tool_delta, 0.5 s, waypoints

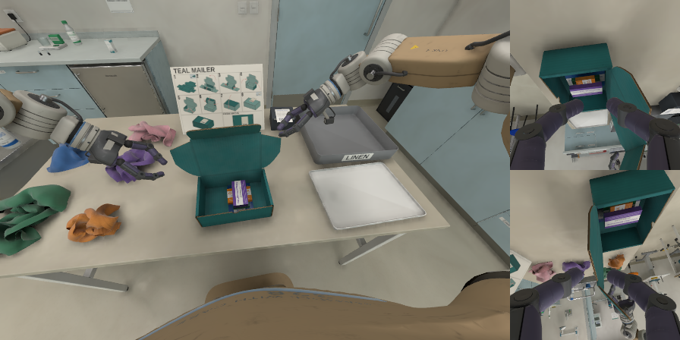R 86 329 436, -74 66 -15, 2 -21 -98, 26, tips 0 -22 146, 0 21 146. L -267 364 312, 61 78 14, -12 -8 99, 25, tips 0 21 146, 0 -20 147. Base. Head -10 50. Camera 559, 0 77 64, 100 0 0

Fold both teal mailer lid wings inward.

R510490492504510459501t500500500i500501500 L488577481504489500503t500501500i500499500 B500500500
